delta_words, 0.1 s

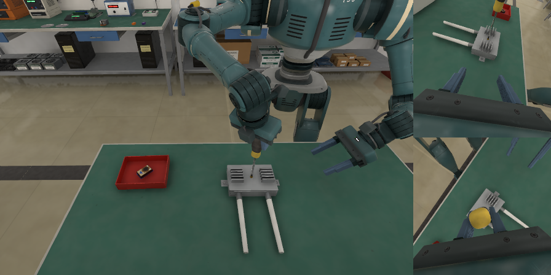R 133 396 399, 27 92 29, 75 -2 -66, 33. L 343 488 408, -78 62 -6, -8 0 100, 70. Base. Camera 591, -1 69 73, 100 1 0

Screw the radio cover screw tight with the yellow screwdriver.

R down 2 near 1 ccw 1 close 33 L right 0 B500500500
